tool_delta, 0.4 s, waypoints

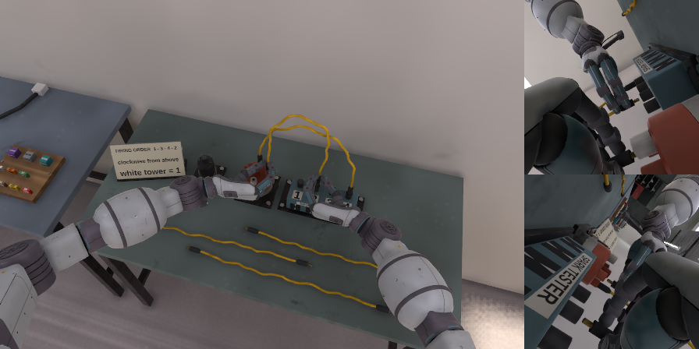R 158 1009 658, -14 -1 99, -99 3 -14, 6, tips 22 45 153, 33 74 154, 8 70 155. L -5 993 698, 63 1 77, -77 10 63, 7, tips 20 -43 154, 33 -70 155, 8 -70 155. Camera 1149, -1 83 56, 100 2 0

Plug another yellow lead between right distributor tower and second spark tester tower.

R502501500500500500494t503526490i498488496m499486493 L502500499500500500493t504472489i497515494m499512494
